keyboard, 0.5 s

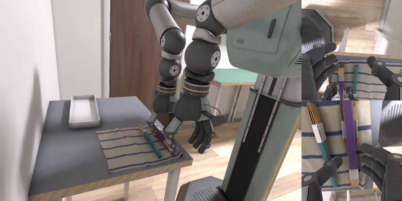R 74 342 583, 2 100 0, 91 -1 41, 32, tips 0 -26 145, 23 24 147, 0 24 147, -23 24 147. L 118 278 410, 0 100 0, -92 0 -38, 55, tips 0 37 145, 23 -36 146, 0 -36 146, -23 -36 146. Base. Camera 380, 3 36 93, 100 -9 0

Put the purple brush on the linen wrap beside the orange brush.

R> a19 r1 s16 z18 thumb 0 -10 0 index 0 9 0 middle 0 9 0 ring 0 9 0
